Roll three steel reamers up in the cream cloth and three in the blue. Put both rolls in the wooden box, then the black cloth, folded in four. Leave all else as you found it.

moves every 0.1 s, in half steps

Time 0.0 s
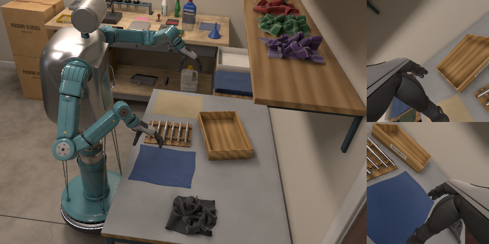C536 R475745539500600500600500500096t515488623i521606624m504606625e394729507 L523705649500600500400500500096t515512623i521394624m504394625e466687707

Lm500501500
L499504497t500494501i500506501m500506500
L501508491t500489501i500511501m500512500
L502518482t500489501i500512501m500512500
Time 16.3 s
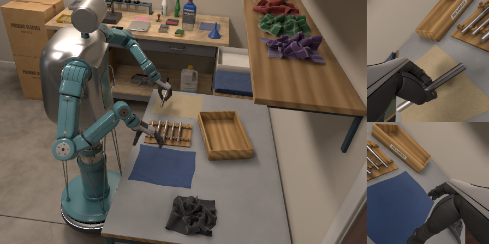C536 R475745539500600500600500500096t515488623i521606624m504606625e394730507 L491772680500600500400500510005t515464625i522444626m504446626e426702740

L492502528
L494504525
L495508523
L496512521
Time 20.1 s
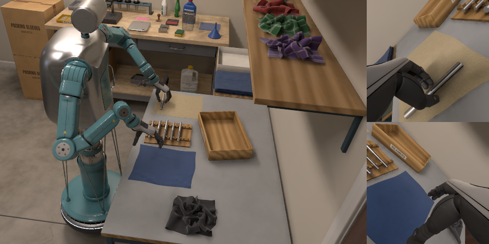C536 R475745539500600500600500500096t515488623i521606624m504606625e394730507 L488783692500600500401500512026t515474624i522434625m504432625e420701743

Lt500498500m500501500
hold
hold
hold
hold
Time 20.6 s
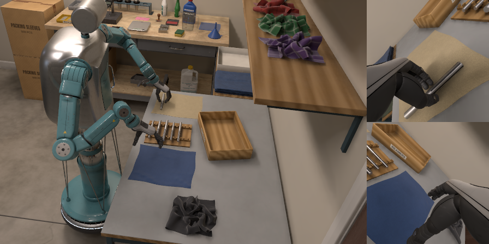C536 R475745539500600500600500500096t515488623i521606624m504606625e394730507 L488783692500600500401500512023t515472624i521434625m504434625e420701743

hold
L500502500
hold
hold
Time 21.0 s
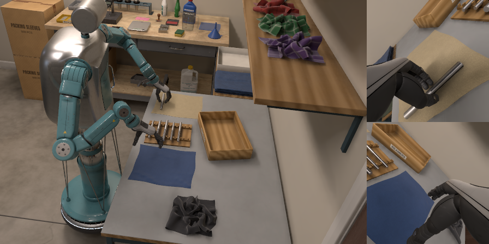C536 R475745539500600500600500500096t515488623i521606624m504606625e394730507 L488784692500600500401500512023t516472624i521434625m504434625e420701743

hold
hold
hold
hold
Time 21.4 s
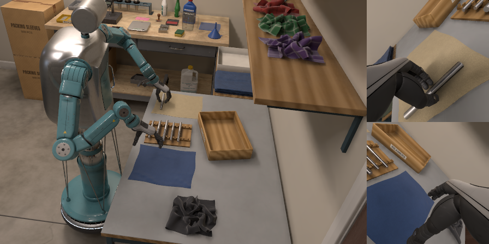C536 R475745539500600500600500500096t515488623i521606624m504606625e394730507 L488784692500600500401500512023t516472624i521434625m504434625e420701743

hold
hold
hold
hold
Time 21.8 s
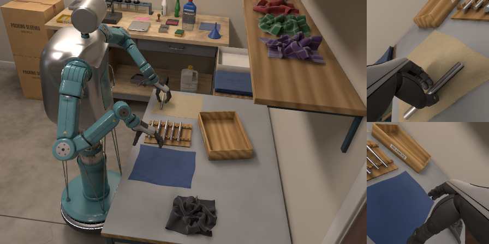C536 R475745539500600500600500500096t515488623i521606624m504606625e394730507 L488784692500600500401500512023t516472624i521434625m504434625e420701743

hold
L500496500
L500490500
L500484500
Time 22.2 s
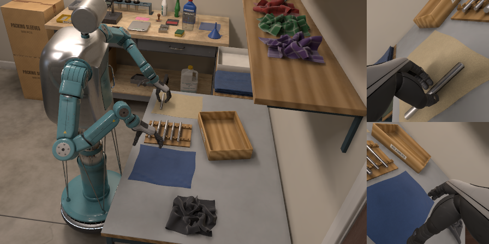C536 R475745539500600500600500500096t515488623i521606624m504606625e394730507 L488783692500600500401500512023t516472624i521434625m504434625e420701743

L500480500
L500478500
L500476500
L501474494
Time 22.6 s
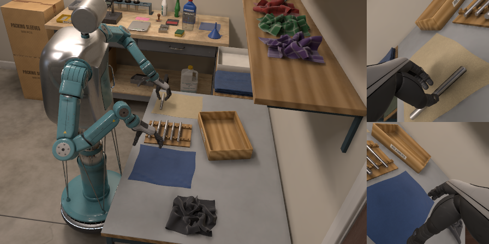C536 R475745539500600500600500500096t515488623i521606624m504606625e394730507 L488778692500600500401500512023t516472624i521434625m504434625e420699744

L505472484
L507470474500498500500
L509468463e522500490
L512474458500498500500
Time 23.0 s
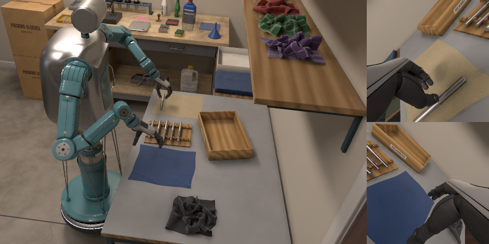C536 R475745539500600500600500500096t515488623i521606624m504606625e394729507 L490772686500600500401500511023t516472624i521435625m504434625e422698743

L513480452
L516488444
L520492437
L525496426
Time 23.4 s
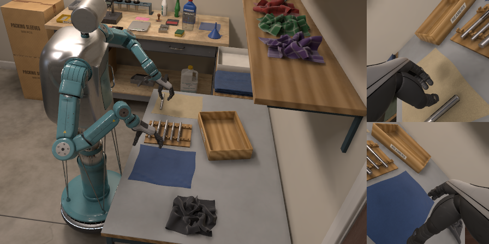C536 R475745539500600500600500500096t515488623i521606624m504606625e394729507 L493769677500600500401500511023t516472624i521435625m504434625e429703738

L528498414500498500500
L531498404e564540431
L534496399e567534422
L535496395e564530412
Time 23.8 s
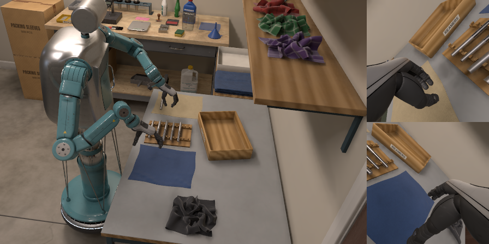C536 R475745539500600500600500500096t515488623i521606624m504606625e394730507 L500768655500600500400500510023t516472624i521435625m504434625e442712723

L536498393e556526405
L534498396e550520404
L533498401e544514407
L531498409e536508412
